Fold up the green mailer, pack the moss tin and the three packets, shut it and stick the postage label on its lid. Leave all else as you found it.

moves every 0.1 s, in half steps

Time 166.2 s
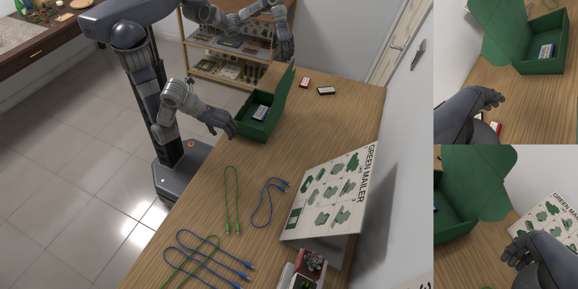C550 R498668407514599499599486494042t515518624i521575625m504575625r488576622l473577610e439689428 L567672536500600500472500596096t515514622i522392623m504392624r487391621l472395601e512664598

B500529500
B500521500
B500513500
hold
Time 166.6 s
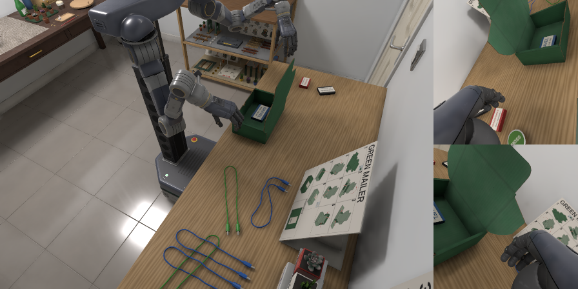C550 R503668416514599499599486494042t515518624i521575625m504575625r488576622l473577610e443689437 L572672545500600500472500596096t515514622i522392623m504392624r487391621l472395601e517664607

hold
L500498494r500501500 B500500500
L529504477500504494500t500492502i499509502m500509501r500509501l500506503
L559508459503506488500t500489502i499511502m500512501r500512501l500508504
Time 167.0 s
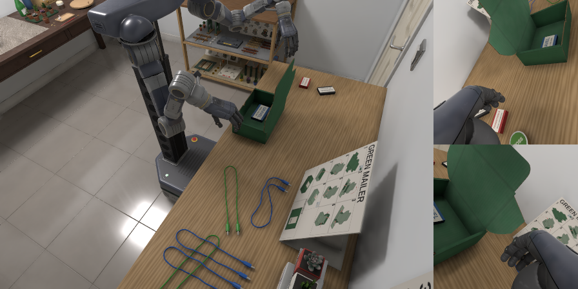C550 R502669415514599500599486494042t515518624i521575625m504575625r488576622l473577610e443689437 L574672542502600501473500596096t515512623i521394624m504394625r488394621l472396602e519664606

L572510449503506486500m500511501r500512501
L572510445501508486500t500488500i500510500m500512500r500512500l500502502
L570510444501508486500t500496501i500502501m500501500r500506500l501504502e545476464
L570508444502508484500t500491501i500505501m500501500r500504500l501507503
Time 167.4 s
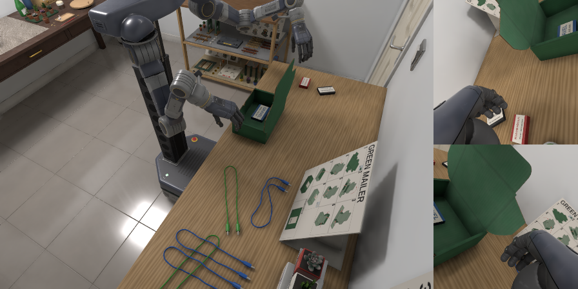C550 R503669415514599499599486494042t515518624i521575625m504575625r488576622l473577610e444689437 L591674531512599502479500598076t515498624i521407625m504408625r488409622l472402606e529659598

L570508444502508484500t500496500i500505500m500504500r500502500l500497499
L572510445502506484500t500493500i500504500m500504500l500501500
L572510445502506484500t500489500i500505500m500504500r500502500l500504502
L571508446502508484500t500502500i500499500m500501500l500505502
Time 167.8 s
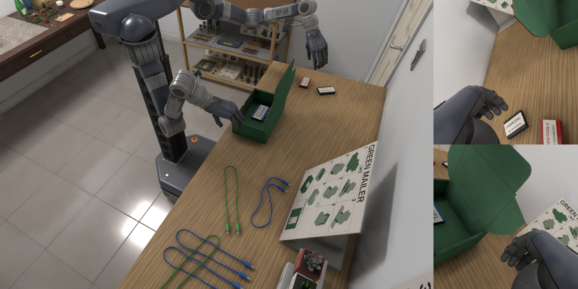C550 R503669415514599499599486494042t515518624i521575625m504575625r488576622l473577610e443689437 L608677519523597504484500599065t515491625i521411626m504410625r488411622l473407608e538654587

L569508446501508486500t500497500i500503500m500502500l500503501e536468443
L568512448501508486500t500506499i500500499
L556532458501506486500
L538546470500504489500
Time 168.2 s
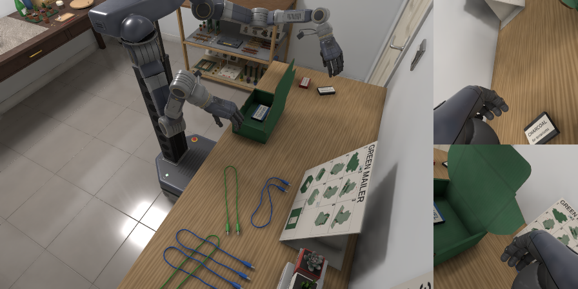C550 R503669415514599499599486494042t515518624i521575625m504575625r488576622l473577610e443689437 L623681508532595504490500599065t515493624i521413625m504412625r488412622l473410609e545649574

L519534486
hold
L497500501
hold
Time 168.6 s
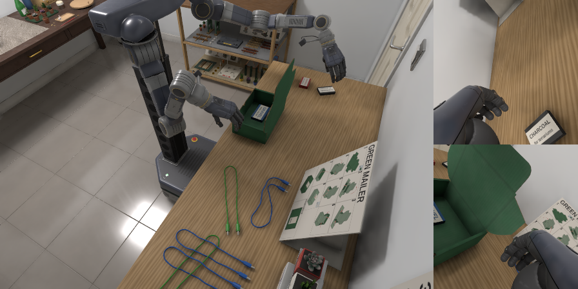C550 R503668415514599499599486494042t515518624i521575625m504575625r488576622l473577610e443689437 L625685506534594503491500600067t515495624i521412625m504412625r488412622l473410609e545650571

hold
hold
L496498499
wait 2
L496498500
hold
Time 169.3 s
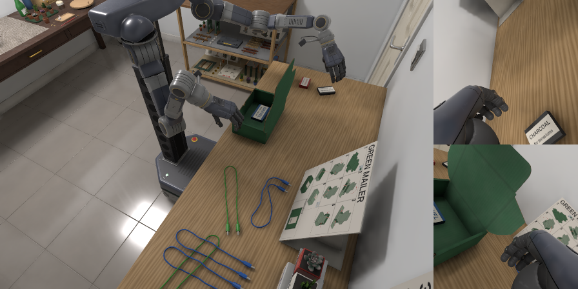C550 R503669415514599499599486494042t515518624i521575625m504575625r488576622l473577610e443689437 L625685505534594503491500600067t515495624i521412625m504412625r488412622l473410609e545650571

hold
L498534499
L499566497
L499572497
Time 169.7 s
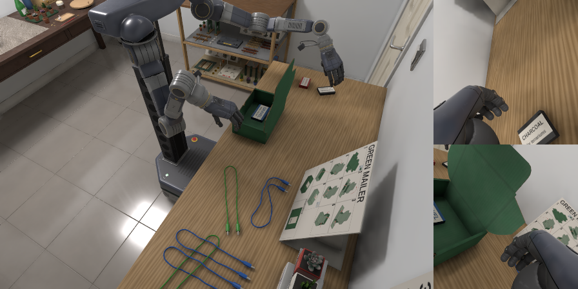C550 R503669415514599499599486494042t515518624i521575625m504575625r488576622l473577610e443689437 L625693505534594503491500600067t515495624i521412625m504412625r488412622l473410609e544653570

L499560497
L496550499
L496542500
L497524501
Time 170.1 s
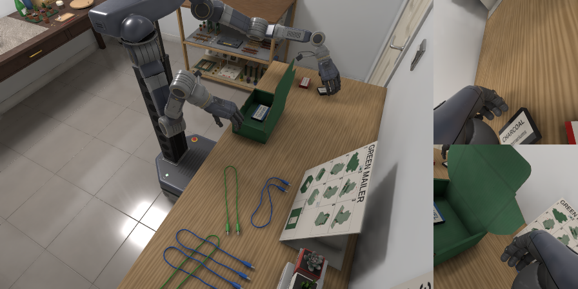C550 R503669415514599499599486494042t515518624i521575625m504575625r488576622l473577610e443689437 L625705505534594503491500600067t515495624i521412625m504412625r488412622l473410609e542658568

L497508501
hold
hold
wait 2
L497496501
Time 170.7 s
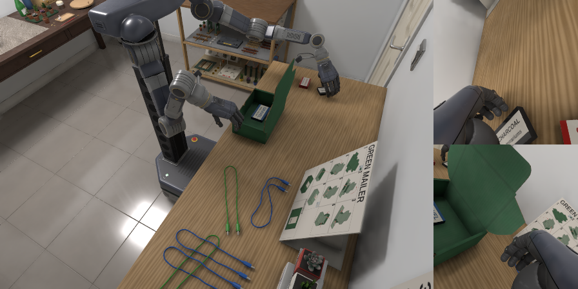C550 R503669415514599499599486494042t515518624i521575625m504575625r488576622l473577610e443689437 L625706505534594503491500600067t515495624i521412625m504412625r488412622l473410609e542658568

hold
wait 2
Lt500494500i500506500m500505500r500505500l500506500
hold
Lt500494500i500506500m500505500r500505500l500505500
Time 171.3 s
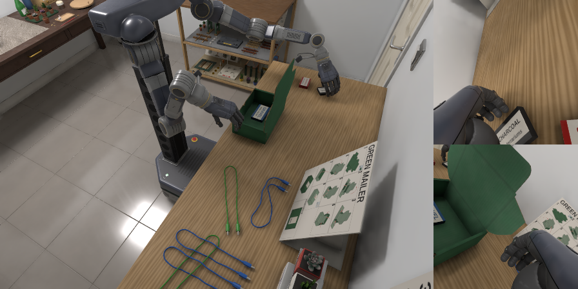C550 R503669415514599499599486494042t515518624i521575625m504575625r488576622l473577610e443689437 L625706505534594503491500600059t515491624i521417625m504416625r488415622l473415609e542658568

Lt500495500i500505500m500505500r500505500l500505500
Lt500495500i500505500m500505500r500505500l500506500
Li500505500m500505499r500505500
Lt500496500i501505500m500505499r500505500l500505500
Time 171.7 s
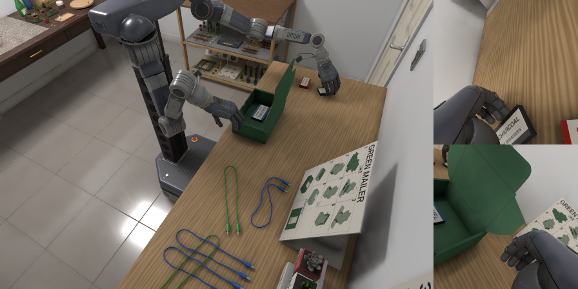C550 R503669415514599499599486494042t515518624i521575625m504575625r488576622l473577610e443689437 L625706505534594503491500600049t515486624i520422625m504422625r488421622l473421609e542658568

Lt500501500i501500500m500505500r500505500l500506500
Li500499500r500505500
Lt500499500i500501500m500499500r500504500l500502500
Lt500491500i500504500m500500499
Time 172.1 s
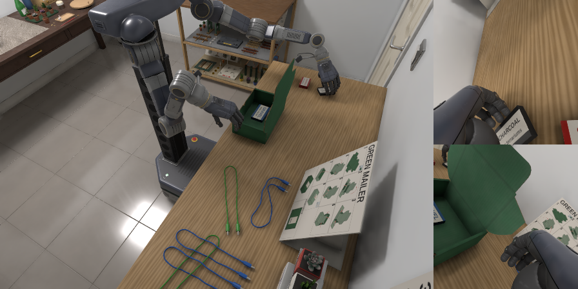C550 R503669415514599499599486494042t515518624i521575625m504575625r488576622l473577610e443689437 L625706505534594503491500600048t515487624i521423625m504425625r488427622l473427609e542658568

Lt501484498i500508499m500501499
Lt501481497i500509499m500504499
L497498501t501484497
L497474501t501483497i499512498m500506499r500502500l500501500e506484507
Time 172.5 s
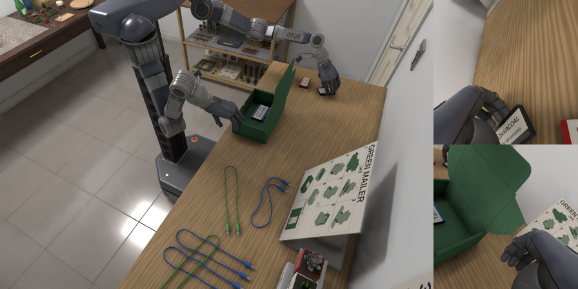C550 R503669415514599499599486494042t515518624i521575625m504575625r488576622l473577610e443689437 L625706505534594503491500600044t515483624i522423625m504424625r488428622l473427609e542658568

L497434501
L491404501500498500500i499513498r500502500l500502500
L478398502500496500500
L455416506500488500500
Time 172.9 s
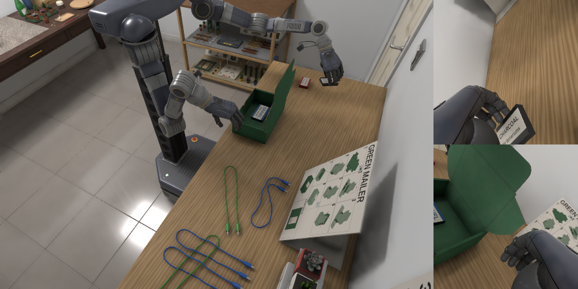C550 R503669415514599499599486494042t515518624i521575625m504575625r488576622l473577610e443689437 L623688505534594503489500599043t515482624i521423625m504425625r488430622l473428609e543653572

L426446507500480500500e483510553
L404472509502476501500
L396484508500474500500
L396490508500472500500
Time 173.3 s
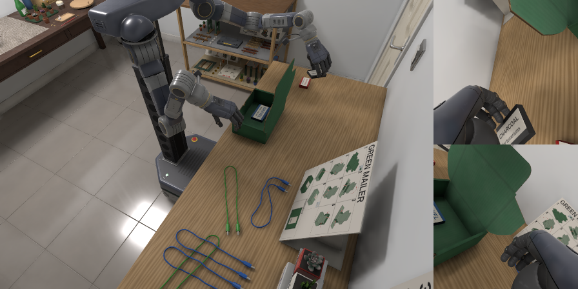C550 R503668416514599499599486494042t515518624i521575625m504575625r488576622l473577610e443689437 L605680507534594510472500596043t515482624i521423625m504425625r488430622l473429609e537658584

L396492508499472502500
L396492508499472502500e475526518
L396492508502472501500
L396492508502472501500
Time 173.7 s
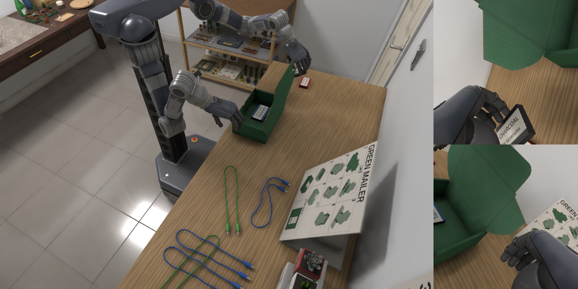C550 R503669415514599499599486494042t515518624i521575625m504575625r488576622l473577610e444689437 L582678509531594516453501588043t515482624i521423625m504426625r488430622l473429609e531665589

L396494506501472503500
L398494491501472503500
L402496471502470501500
L416500447502470501500e538492416
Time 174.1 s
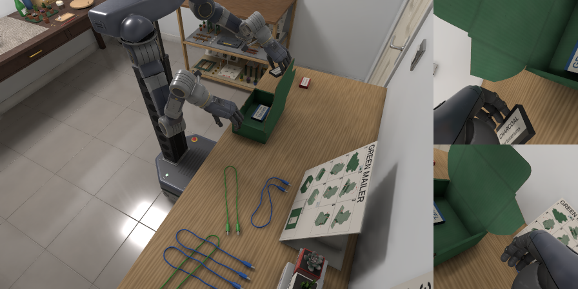C550 R503668416514599499599486494042t515518624i521575625m504575625r488576622l473577610e444689437 L560677508527594522434501575043t515482624i521423625m504426625r488430622l473429609e531669583

L431502425502474501500e541484392
L443504411502476501500e534484376
L452504405499478502500e521484373
L456504405500480500500e508480376
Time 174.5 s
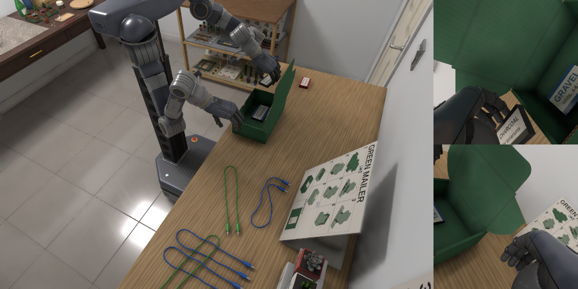C550 R503669415514599499599486494042t515518624i521575625m504575625r488576622l473577610e444689437 L547678489521594527421500562043t515482624i521423625m504426625r488430622l473429609e538665558

L455504407500480500500e511454386
L461516413500480500500e508448404
L470538425500484500500e491476425
L482562448498490499500e478510457
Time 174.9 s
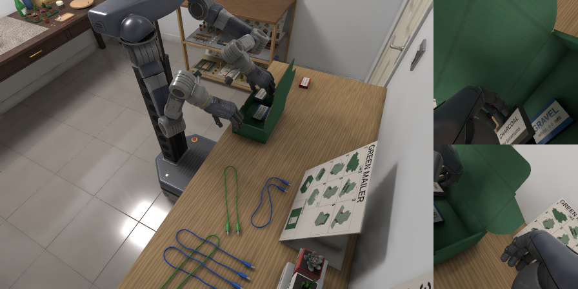C550 R502669415514599499599486494042t515518624i521575625m504575625r488576622l473577610e443689437 L539683470517594531413500550043t515482624i521423625m504426625r488430622l473429609e538657536

L499584476e480532496
L506584496e484536517
L505568504e488528519
L500542504
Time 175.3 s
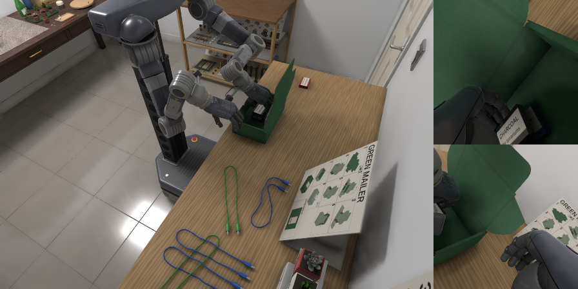C550 R503668415514599499599486494042t515518624i521575625m504575625r488576622l473577610e444689437 L539699467517594530412500548043t515482624i521423625m504426625r488430622l473429609e534664537

L497516503499500502500
hold
hold
hold
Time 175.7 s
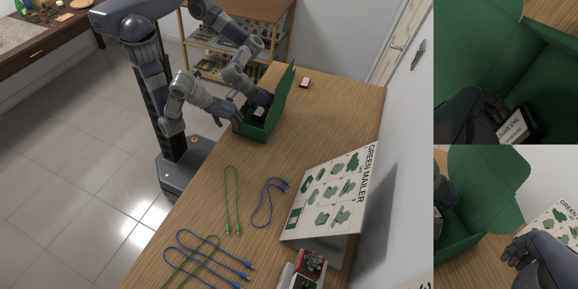C550 R502669415514599499599486494042t515518624i521575625m504575625r488576622l473577610e443689437 L539701467517594530412501548043t515483624i521424625m503426624r488430622l473429609e534664537

L499506504t501491499i500506499m501502500
Lt500499500i500499500m500500501
Lt500501500i500498500m500498500r500498500l500498500
Lt500502500i500497500m500497501r500497500l500497500
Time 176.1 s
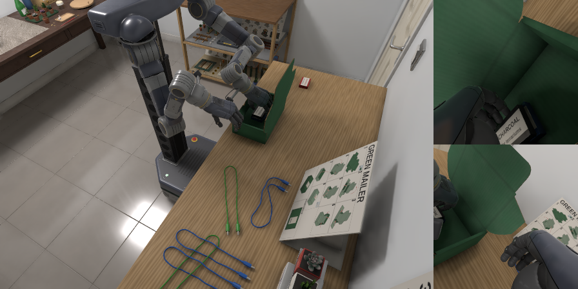C550 R502669415514599499599486494042t515518624i521575625m504575625r488576622l473577610e443689437 L539701467517594530412501548045t515484624i521422625m503426624r488430622l473428609e534665537

L499504504t500503500i500496500m500495501r500495500l500495500
Lt500508500i500493500m500491501r500488500l500488500
Lm501490501r500487500l501489500
Lt500505500m501494501
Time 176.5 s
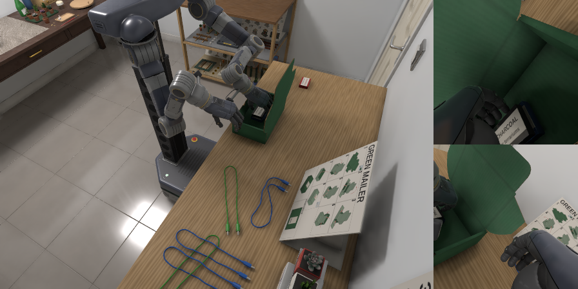C550 R503669415514599500599486494042t515518624i521575625m504575625r488576622l473577610e443689437 L539702467516594530412500548060t514491624i521415626m503416625r488419622l473417609e534665537

Li500499500
Lt501500500l500498500
L499486504m500501500l499498500
L496462505
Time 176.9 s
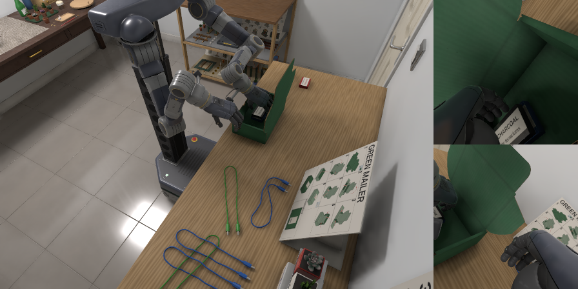C550 R503669415514599499599486494042t515518624i521575625m504575625r488576622l473577610e443689437 L539701467516594530412500548063t515492624i521415626m504414625r488415622l473413609e534665537

L491436505l499499500
L488414508l500499500
L498416527498500499500e520468499
L516438556495498502500e531474540
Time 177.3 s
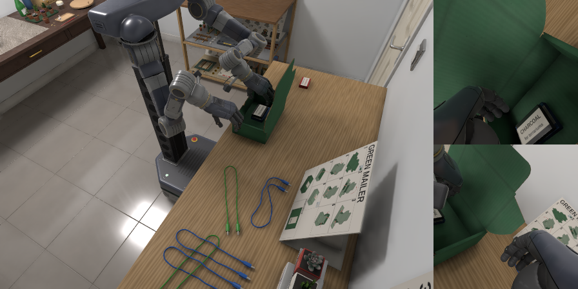C550 R502669415514599500599486494042t515518624i521575625m504575625r488576622l473577610e443689437 L538685469517594529412500548062t515492624i521415626m504415625r488415622l472412609e537659536

L533462580494498504500e532486577
L540478594491498505500e521502599
L543486597491498505500e508514609
L544488595491498505500e495518610
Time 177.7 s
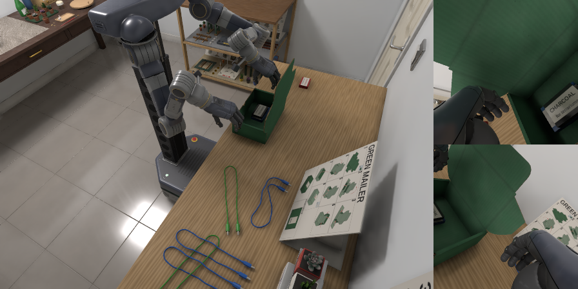C550 R503669415514599500599486494042t515518624i521575625m504575625r488576622l473577610e444689437 L546679488513596524412500547062t515492624i521415626m504415625r488415622l473412609e542659556

L543488592492498503500e486516611
L545488591492498503500e477514607
L554490586491498505500e467514599
L567494576491498505500e463512587
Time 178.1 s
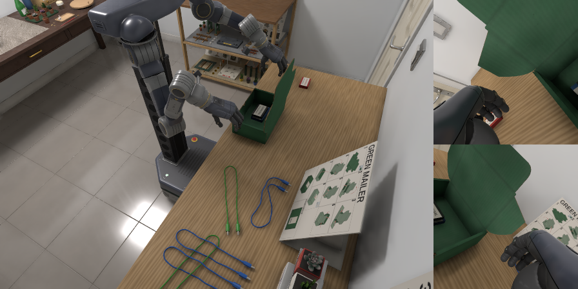C550 R503668415514599500599486494042t515518624i521575625m504575625r488576622l473577610e444689437 L557676507509598517411500546062t515492624i521414626m504415625r488415622l473412609e536662580

L579498560490498504500e467508566
L590500545490498504500e476504544
L595504532490498504500e488498523
L597506522490498504500e498494510
